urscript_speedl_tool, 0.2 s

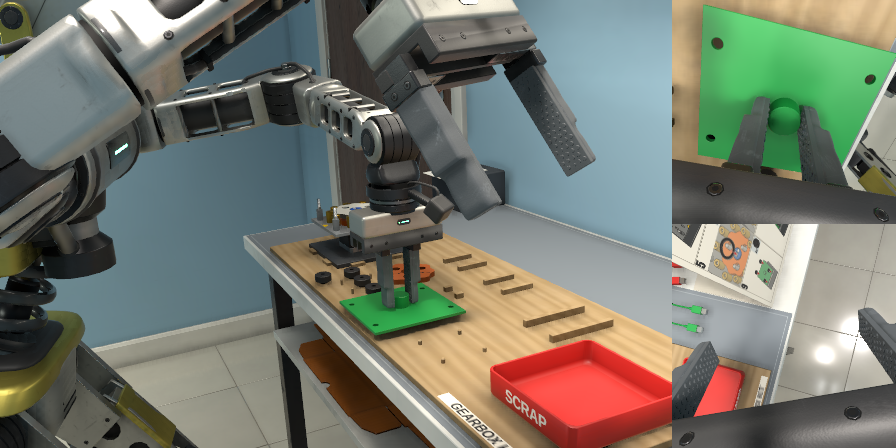R 108 89 403, 41 83 -38, -68 0 -73, 110. L 57 341 848, 0 100 0, -93 0 -37, 23. Base. Camera 378, -2 27 96, 100 8 0

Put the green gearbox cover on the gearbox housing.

speedl(in_tool([0.000, 0.000, 0.000, 0.00, 0.00, 0.00]), a=5) # right
rq_move(0) # right
speedl(in_tool([0.000, 0.000, -0.071, 0.00, 0.00, 0.00]), a=5) # left
rq_move(255) # left
set_base([0.000, 0.000, 0.00])
